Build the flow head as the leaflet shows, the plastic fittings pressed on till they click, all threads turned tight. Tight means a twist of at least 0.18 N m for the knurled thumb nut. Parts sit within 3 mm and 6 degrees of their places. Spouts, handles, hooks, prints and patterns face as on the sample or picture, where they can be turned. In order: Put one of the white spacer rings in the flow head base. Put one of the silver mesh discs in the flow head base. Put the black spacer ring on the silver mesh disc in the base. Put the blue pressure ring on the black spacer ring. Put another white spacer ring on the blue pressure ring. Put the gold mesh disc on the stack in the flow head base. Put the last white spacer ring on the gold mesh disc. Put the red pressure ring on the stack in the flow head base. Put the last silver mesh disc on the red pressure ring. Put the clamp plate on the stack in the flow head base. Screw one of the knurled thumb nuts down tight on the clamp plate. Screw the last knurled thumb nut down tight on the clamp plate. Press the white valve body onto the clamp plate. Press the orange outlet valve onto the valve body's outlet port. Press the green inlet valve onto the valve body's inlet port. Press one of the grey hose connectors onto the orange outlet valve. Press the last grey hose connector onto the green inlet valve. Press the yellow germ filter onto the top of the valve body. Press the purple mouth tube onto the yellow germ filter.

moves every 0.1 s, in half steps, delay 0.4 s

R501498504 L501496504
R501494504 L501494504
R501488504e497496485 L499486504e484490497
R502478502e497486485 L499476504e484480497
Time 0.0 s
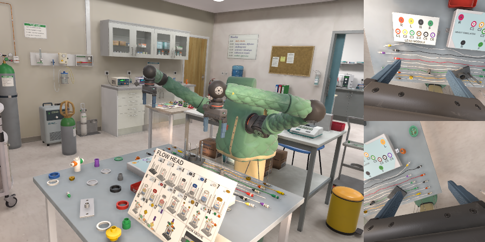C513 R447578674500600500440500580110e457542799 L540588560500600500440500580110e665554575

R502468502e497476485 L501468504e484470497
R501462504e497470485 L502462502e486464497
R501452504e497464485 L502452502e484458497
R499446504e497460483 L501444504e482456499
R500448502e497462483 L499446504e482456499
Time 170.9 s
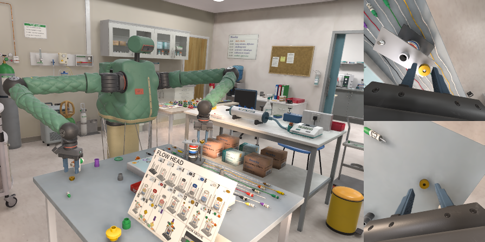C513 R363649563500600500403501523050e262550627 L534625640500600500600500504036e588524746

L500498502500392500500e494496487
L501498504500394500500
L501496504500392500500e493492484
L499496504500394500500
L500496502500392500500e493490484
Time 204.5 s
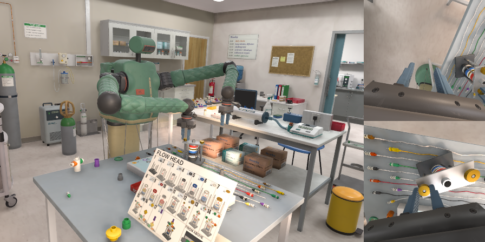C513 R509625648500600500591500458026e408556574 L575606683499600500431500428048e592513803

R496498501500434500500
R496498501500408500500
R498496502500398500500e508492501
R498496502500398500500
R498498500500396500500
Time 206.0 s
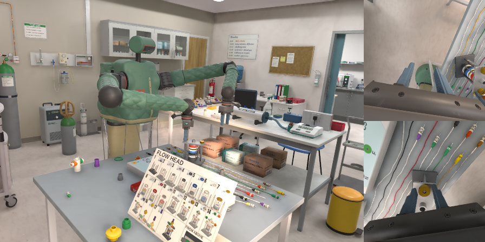C513 R509625649500600499492501600036e409549574 L575606683499600500431500428048e592513803

R496496499500396500500e506496501
R498496500500398500500
R498498502500396500500
R498498502500398500500e508494501 Le502504488
R498496500500398500500
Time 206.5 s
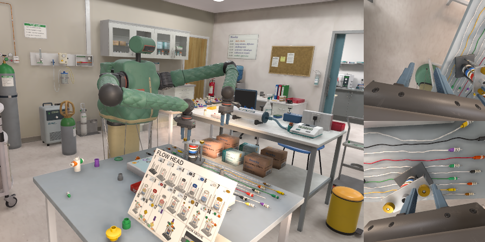C513 R509625649500600500414500550036e410546574 L575606683499600500431500428048e592513803

R496496499500396500500
R496498499500396500500e508498503
R496498499500398500500
R498498502498396500500
R498496502498398500500e508492501
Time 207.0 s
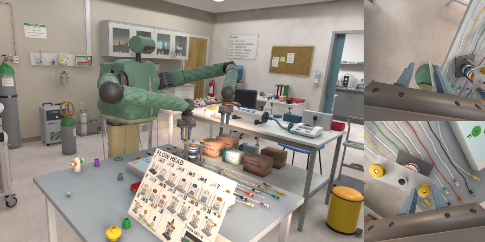C513 R509625649500600500409500457036e410543574 L575606683499600500431500428048e592512803

R498498502500396500500
R498496500500396500500
R496500499500404502500
R496498499500440500500
hold
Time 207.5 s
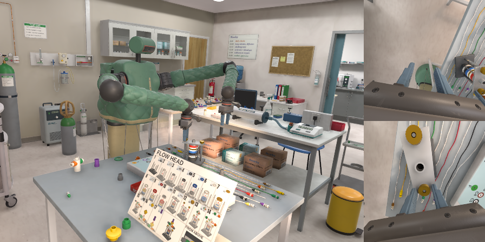C513 R509624649501600499483500401036e411541575 L575605683499600500431500428048e591513803

hold
R496496501500500500477
hold
R498498500
Re509500504
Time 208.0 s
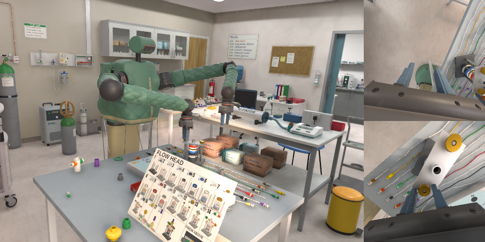C513 R509625649500600500538500408036e410541575 L575606683499600500431500428048e591513803

hold
hold
hold
hold
R498498502498544500500
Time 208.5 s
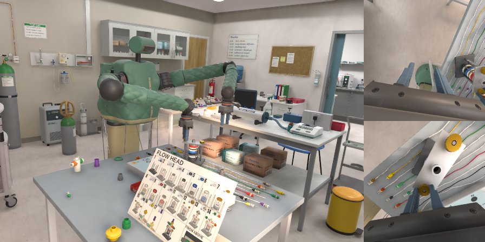C513 R509625649500600500539500408025e411540575 L574606683500600500431500428048e591513803

R498498502500590500500
R498498500500606500500e506510501
R498498500500606500500
R498498500500608500500
R498498500500606500500
R498498500500604500500e506510501
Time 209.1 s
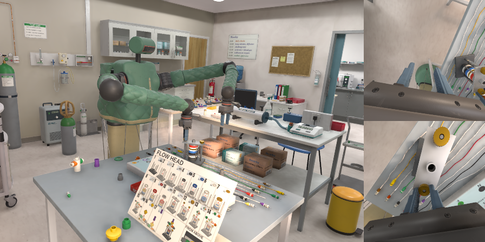C513 R509625649500600500507500400025e410541575 L575606683499600500431500428048e591513803

R498498500500606500500
R498498500500606500500
R496498497500608500500
R496498497500606500500e500514500
R496498497500606500500
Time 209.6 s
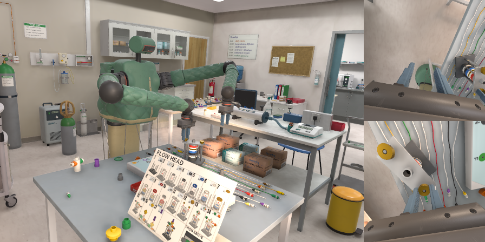C513 R509625649500600500420500440025e410543574 L575606683499600500431500428048e592512803

R496498499500606500500
R496498499500606500500e506510501
R496498499500608498500
R494498499500608498500
R494498499500608500500
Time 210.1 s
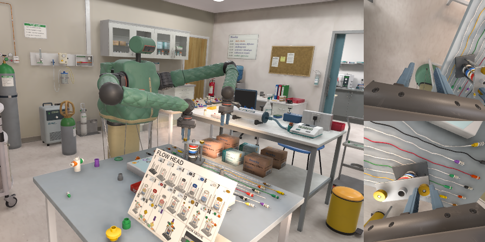C513 R509625649500600500406500534025e410546574 L575606683499600500431500428048e592513803

R494498499500606500500e502516500
R494498499500606500500
R494498501500606500500e502516500
R494498501500608498500
R494498501500608498500e500514500
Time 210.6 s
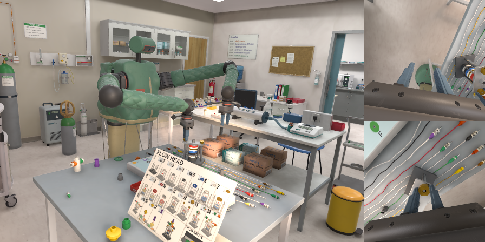C513 R509625649500600500478500598025e409549574 L575606683499600500431500428048e591513803

R494498501500606498500
R496498501500606498500
R496498501500606498500e504522503
R496498501500608498500
R496498501500606498500e504516503
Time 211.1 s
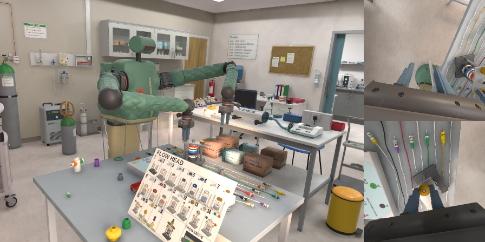C513 R509625648500600499570500571025e409551574 L575606683499600500431500428048e592512803

R496498501500598498500
R498498502500560498500
R498498502500522498500
hold
hold
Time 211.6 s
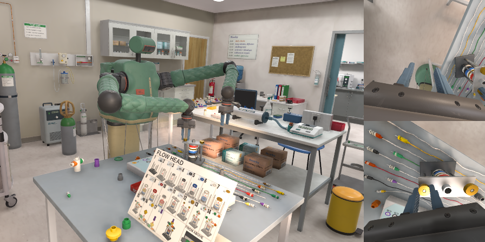C513 R509625648499600500598501479025e408555574 L574606683500600500431500428048e591513803

R498498502500484498511
R498498502500464498500
R498498502500436498500
R498498502500410498500e506488501
R496498499500400498500
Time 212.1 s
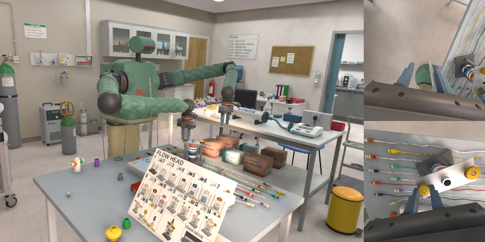C513 R509625648499600500588501453025e408556574 L574606683500600500431500428048e591513803

R496496499498396500500
R496498499498396500500
R498498502500398500500e508488501
R498498502500396500500
R498496500500396500500
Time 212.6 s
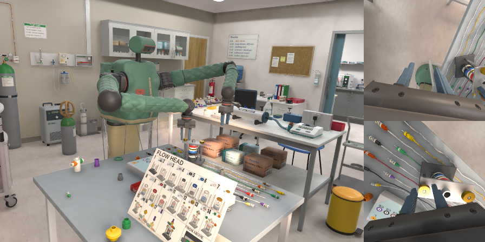C513 R509625649500600500599500516036e408554574 L575606683499600500431500428048e592513803

R498496500500398500500
R496496499500398500500e509492504
R496498501500398500500
R498498502500396500500
R498496502500396500500e506494501
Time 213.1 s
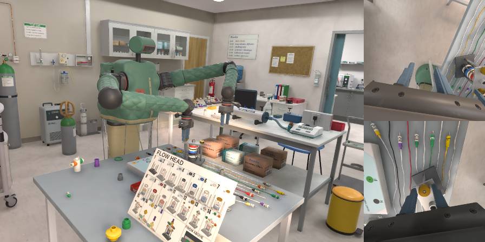C513 R509625649500600500542500591036e409550574 L575606683499600500431500428048e591513803

R498496500500394500500
R496498499500398500500
R496500499500396500500e508492503
R496496499500396500500
R498496502500398500500
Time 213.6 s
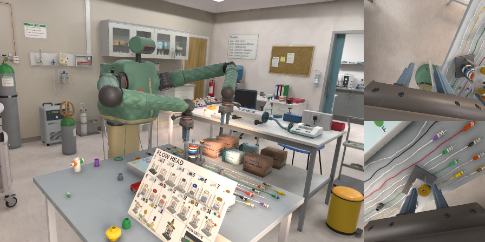C513 R509625649500600500459500591036e409547574 L575606683500600500431500428048e591513803

R498498502500396500500
R498498500500398500500e506494501
R496498499498396500500
R496498499498396500500
R498496502500396500500
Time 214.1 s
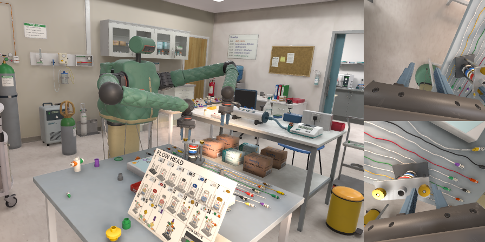C513 R509625649500600500400500508036e410545574 L575606683499600500431500428048e591513803

R498496500500400500500e509494504
R498496500500396500500
R498496500500398500500
R496500501500396500500
R496498501500404500500e509494504
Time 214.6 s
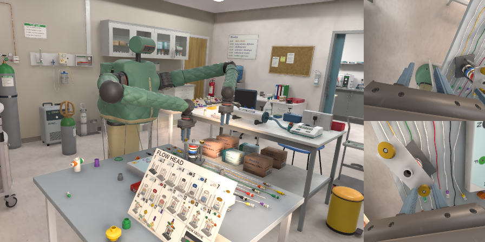C513 R509625649500600500437500423036e410543574 L575606683499600500431500428048e591513803

R496498499500440500500
R498496500498480500500
hold
R498496502500500500477
hold
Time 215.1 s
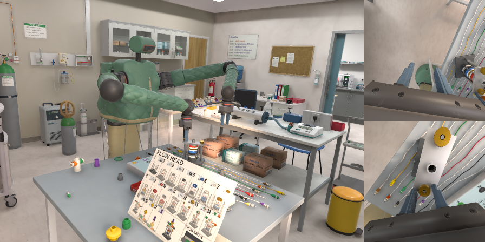C513 R509625649500600500518500402036e411540575 L575606683499600500431500428048e592512803

hold
hold
hold
hold
R496498499500544500500
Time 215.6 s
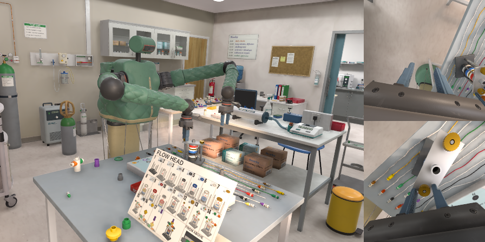C513 R509625649500600500535500406029e411539575 L575606683499600500431500428048e592512803

R496498499500588500500
R496498499500604498500
R496498499500600498500e502512500
R496498499500484500500
hold
hold
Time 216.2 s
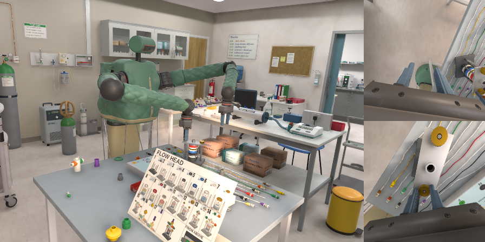C513 R509625649500600500504500400025e411540575 L575606683499600500431500428048e592512803

hold
hold
R496498499500512500500
R496498499500526500500
R496498499500522500500
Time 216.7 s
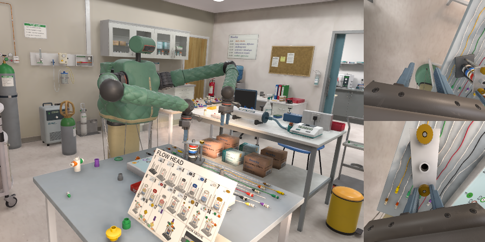C513 R509625649500600500492500400025e411541575 L575606683500600500431500428048e592512803

R496498499500510500500
hold
hold
R496498499500504500515
hold
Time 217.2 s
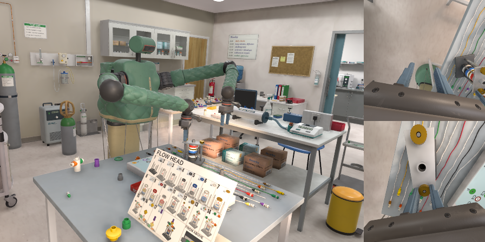C513 R509625649500600500481500402025e411541575 L575606683499600500431500428048e592512803

hold
R498496502
R498488502
R498472502
R486460497500504500521
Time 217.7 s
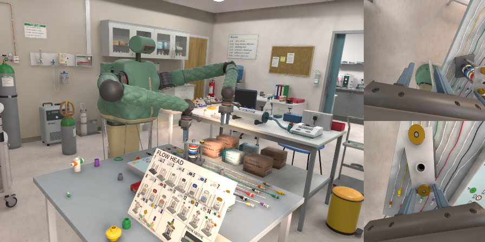C513 R509625648500600500480500402040e410541574 L574606683499600500431500428048e592512803

R463458489500508500500
R431468475500522500500
R401486464500540500500e398498477
R382502456500548500500e380504480
R374510455500546500500e370512486
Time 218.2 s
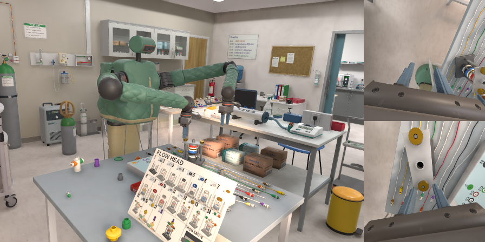C513 R507619648500600500477500403041e409539574 L575606683499600500431500428048e592512803

R376514457500544500500e361520491
R380512456500542500500e364514501
R378514455500540502500
R376512455500540502500
R378512457500540500500
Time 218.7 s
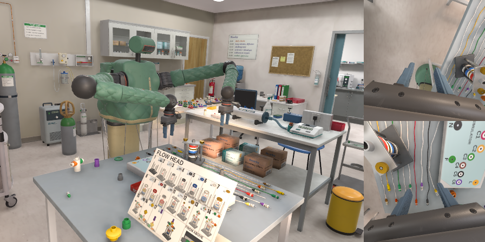C513 R482618639500600500447500415061e380538570 L574606683500600500431500428048e592513803

R376512455500542500500
R380512456500542500500e350516552
R378512455500542500500e350514564
R378512457500540500500e352514576
R378514457500540502500
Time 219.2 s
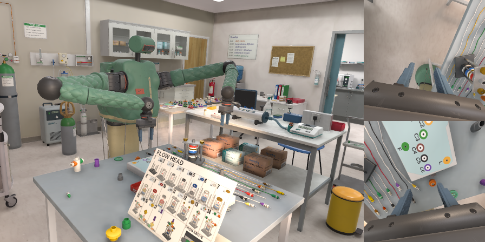C513 R449622627500600499419500442061e337543574 L574606683499600500431500428048e592512803

R382510458500540502500
R382510456500542500500
R380512456500542500500
R380512458500540502500e398514611
R380512458500540502500e410516612
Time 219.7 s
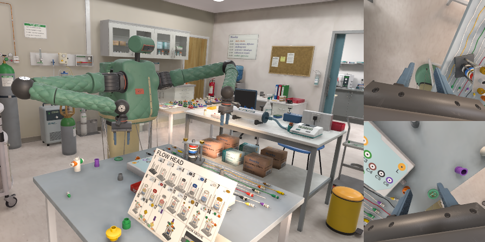C513 R413626614500600500402500481061e293547595 L574605683500600500431500428048e592512803

R382510456498540500500e423514612
R388510459498538500500e441506599
R404508468500532502500e458502576
R427506476500526502500e474504552
R448504482500518502500
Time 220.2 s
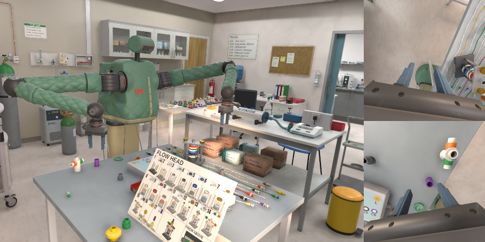C513 R380630602501600500402500519061e262551628 L574605682500600500431500428048e592513802

R469500490500510502500
R488498498500504500500
hold
hold
hold
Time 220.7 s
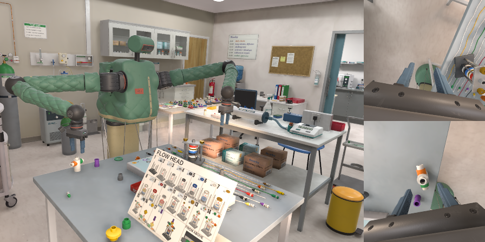C513 R359633594500600500410500543061e249552650 L574605682500600500431500428048e592512802

hold
hold
R503496505
R505496505
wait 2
R500500502500500500489
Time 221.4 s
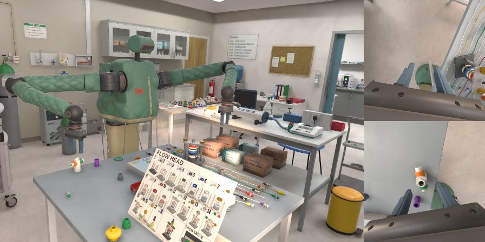C513 R358633594500600500410500544061e249552652 L574605682500600500431500428048e592512802

R501508496
R502520490500498502500
R502534490
R501546494e514500470
R500548500e511504476
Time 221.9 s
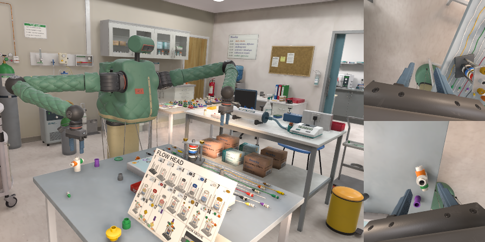C513 R359633594500600500410500544061e249552651 L574605682500600500431500428048e592512802

R500540502e508502479
R499528504
R499518504
hold
hold
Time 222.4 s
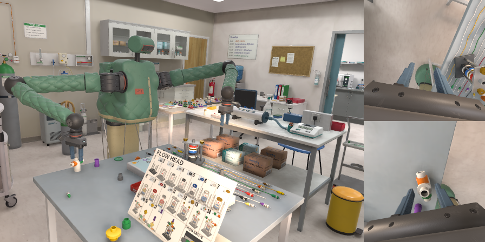C513 R359645592499600500410499543050e251552646 L574606682500600500431500428048e592513802

R500496502498500500469
hold
hold
R500498502
hold
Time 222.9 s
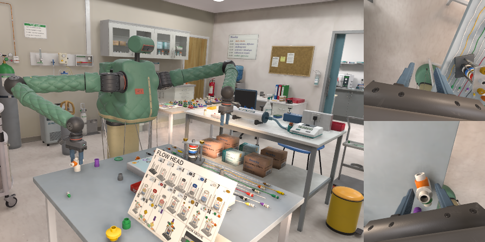C513 R359648592499600500410499543050e252551644 L574605682500600500431500428048e592513802

hold
R500480502
R502460502500498500500
R509434506500494498500e497506508
R524420513500488500500e503508494
R561426523500476500500e525498452
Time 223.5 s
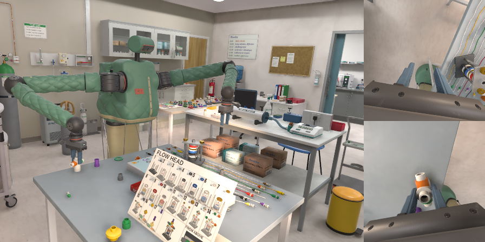C513 R359648592499600500410499543033e252551644 L574605682500600500431500428048e592513802

R601442535500466500500e552494406
R623460541500462500500e573492379
R625468539500462500500e586492374
R626472544502464500500
R624470545500466500500
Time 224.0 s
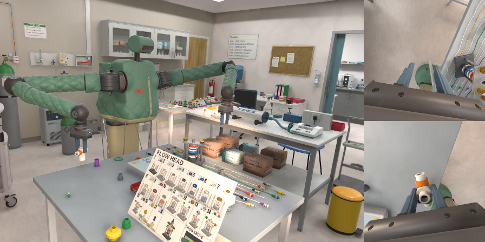C513 R369631595500600500405500530033e252552644 L574605683500600500431500427048e592512802

R625470547500464498500
R624472545500464498500
R628472544500464500500e651476385 Le502500490
R628472544500466500500e660472395
R628470544500466500500e663472408
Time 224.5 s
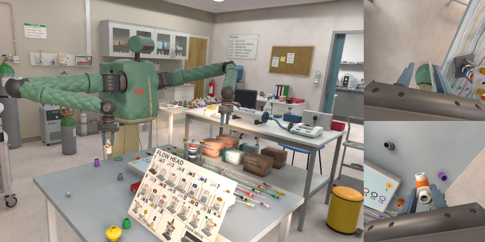C513 R403624605499600500400499496033e275549611 L574606682500600500431500428048e592513802

R626472545500464498500e664472424
R624472545500464498500e666476439
R624472545500466498500e669478452
R626472545500466500500e670480462
R628470544500464500500e666478471
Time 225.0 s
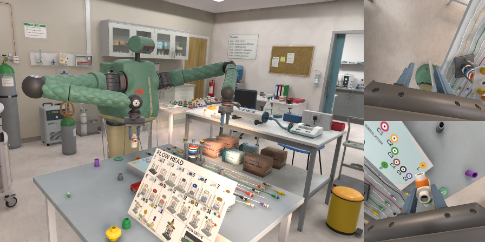C513 R437617616499600500407499464033e314543583 L574606682500600500431500428048e592512802

R626474544500464498500e659484485
R624472543500466498500e653484496
R620474542500466498500e646490504
R623470541500464498500e646488515
R621472540500464498500e640490522
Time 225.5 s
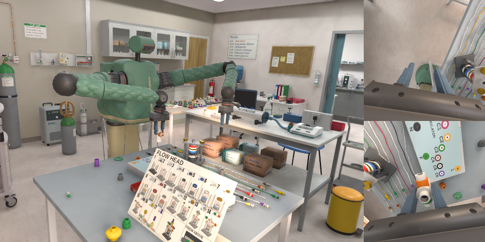C513 R472610627499600500424499435033e358536571 L574605683500600500431500428048e592512803

R619476540500462500500e635496527
R607482536500466498500e621502530
R588494528500474498500
R550512515498484498500
R513526504
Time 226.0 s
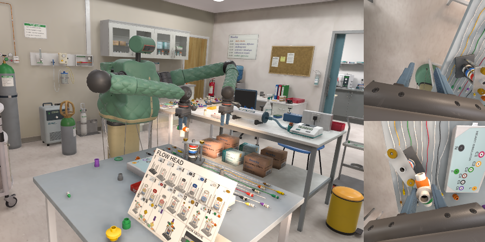C513 R506604639499600500450500414033e397531572 L575606683500600500431500428048e592512803

R496520499500498498500
hold
hold
hold
hold
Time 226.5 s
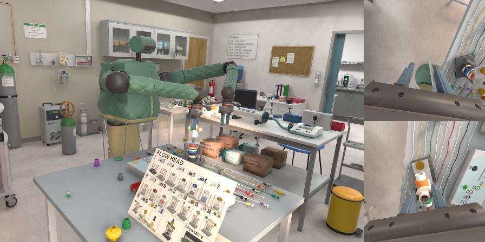C513 R523606644500600500465499406033e417532577 L575606683499600500431500428048e592512802

hold
R494498499
R491498496
hold
hold
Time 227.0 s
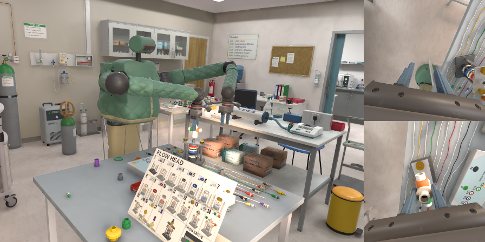C513 R523607644500600500466500406033e417533577 L575606683499600500431500428048e592512803

R498496502
hold
R498500502
R495510505500498500500
R493516507500496500500
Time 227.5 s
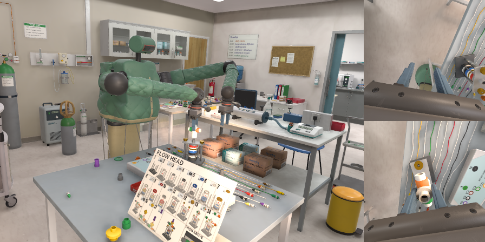C513 R522607643500600500466500406033e416533577 L574606683500600500431500428048e592512803

R495516505
R495514503
R496512501
R496512499
R498512500
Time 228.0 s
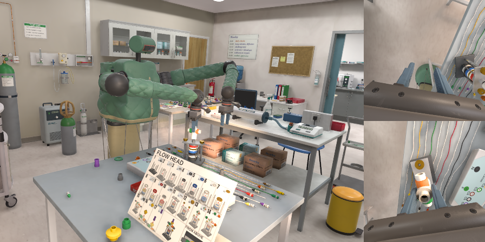C513 R522610644500600500467500406033e416534577 L575606683499600500431500428048e592512803

R498510502
hold
hold
R496496499
hold
